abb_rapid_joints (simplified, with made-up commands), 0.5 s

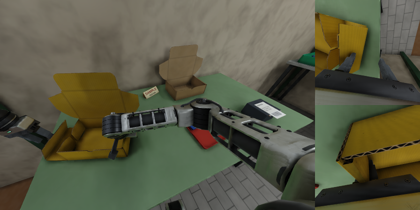R joints 67 2 -91 91 41 -92 98, 436 60 804, 43 -7 -90, 15 99 0, 9. L joints 62 65 -66 71 97 -81 -6, 473 420 834, 3 -30 -95, 15 95 -29, 68. Torso joints 372. Base. Head -12 41. Camera 122 -17 1253, 74 -16 -66, -21 -98 0
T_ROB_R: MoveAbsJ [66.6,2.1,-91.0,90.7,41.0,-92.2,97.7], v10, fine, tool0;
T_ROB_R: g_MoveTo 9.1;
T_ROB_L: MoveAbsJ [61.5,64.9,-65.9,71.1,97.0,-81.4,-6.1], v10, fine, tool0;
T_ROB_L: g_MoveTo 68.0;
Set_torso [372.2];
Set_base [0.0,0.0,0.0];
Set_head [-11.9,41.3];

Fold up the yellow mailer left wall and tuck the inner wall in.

T_ROB_R: MoveAbsJ [66.5,1.9,-92.0,90.7,39.1,-91.9,98.6], v10, fine, tool0;
T_ROB_R: g_MoveTo 0.0;
T_ROB_L: MoveAbsJ [51.0,75.3,-60.2,91.4,110.1,-61.6,0.9], v200, fine, tool0;
T_ROB_L: g_MoveTo 68.5;
Set_head [-12.1,41.3];
